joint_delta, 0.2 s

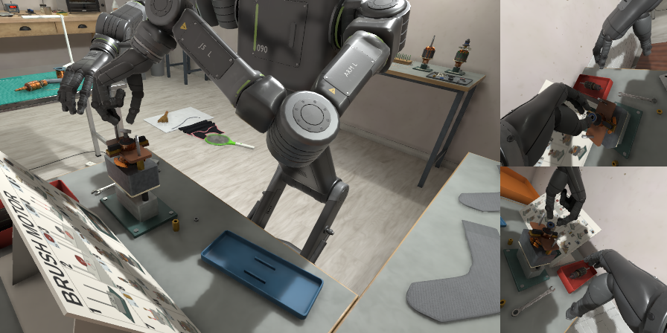R joints 65 80 -76 124 63 -30 21, 436 -246 1020, 26 18 -95, 79 54 31, 96, tips 15 -12 123, 21 106 124, 4 106 125, -13 107 122, -29 105 102. L joints 65 9 -60 105 39 -93 37, 447 -73 1056, 6 5 -100, -81 59 -3, 12, tips 15 -35 124, 24 -61 125, 7 -61 125, -10 -40 66, -21 -39 59. Torso joints 359. Base. Camera 694 490 1303, -64 -56 -52, -69 72 6

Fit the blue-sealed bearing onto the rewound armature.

R500500500500499500500499t500499500i500500500m500500500l500499500 L510485463517439464554488t501491498i499507499m500507499r500500499l499500500 B500500500
